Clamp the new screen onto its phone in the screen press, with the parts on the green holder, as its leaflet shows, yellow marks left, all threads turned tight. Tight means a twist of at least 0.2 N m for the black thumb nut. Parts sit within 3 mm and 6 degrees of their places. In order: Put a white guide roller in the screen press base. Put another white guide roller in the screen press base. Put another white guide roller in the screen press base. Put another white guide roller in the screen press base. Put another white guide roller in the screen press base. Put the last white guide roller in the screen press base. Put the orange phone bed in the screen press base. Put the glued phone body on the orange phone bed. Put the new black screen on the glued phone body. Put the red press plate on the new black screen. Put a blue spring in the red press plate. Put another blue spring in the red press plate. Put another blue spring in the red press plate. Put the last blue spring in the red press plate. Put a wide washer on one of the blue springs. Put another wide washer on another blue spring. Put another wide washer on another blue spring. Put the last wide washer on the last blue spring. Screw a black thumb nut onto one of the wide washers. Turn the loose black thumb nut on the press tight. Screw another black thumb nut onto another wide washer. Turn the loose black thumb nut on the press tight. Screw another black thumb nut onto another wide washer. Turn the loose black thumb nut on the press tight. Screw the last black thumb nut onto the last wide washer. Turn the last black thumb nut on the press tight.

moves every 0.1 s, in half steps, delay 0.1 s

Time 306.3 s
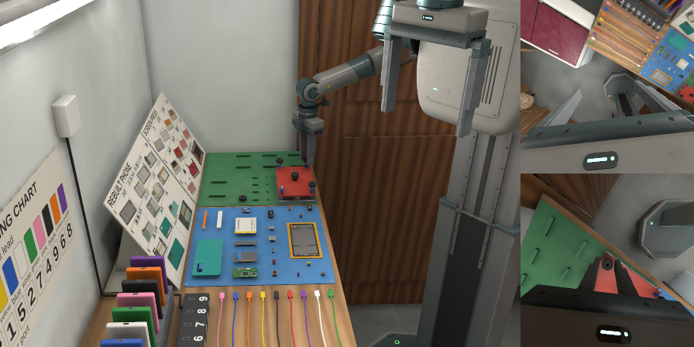C527 R535700655500600500558500418035e613605674 L559576436500600500438500579128e628524389

R502500500500366500500e500502500
R502498500500366500500e500502500
R502498500500366500500e500500500
R502498500500374500500e500500500
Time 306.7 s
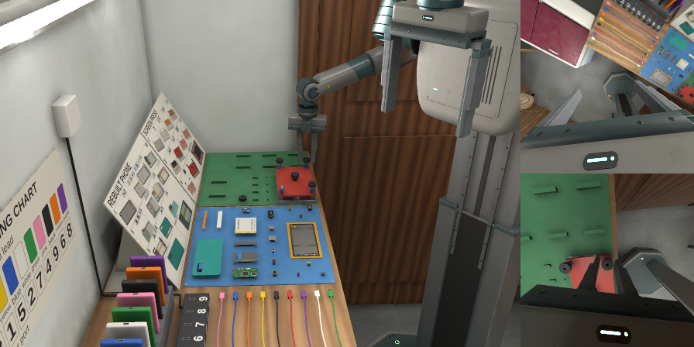C527 R535700655500600500599500488035e613605674 L559576436500600500438500579128e628524389

R502498500500412500500e498500500
R502498502500464500465
R502498502500534500500
R502498500500588500500e526562461
